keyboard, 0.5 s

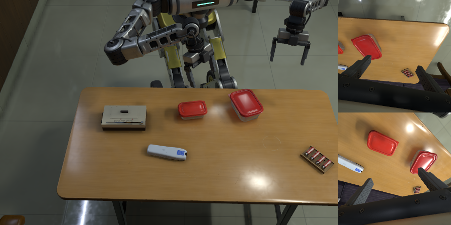R 119 1016 1018, 25 94 -24, 70 0 72, 110. L 462 1016 1107, -7 94 -33, 98 0 -21, 110. Base. Camera 1755, -1 77 64, 100 1 0

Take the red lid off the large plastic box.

R> d1 L> d1 w1 B 11 0 -5.4
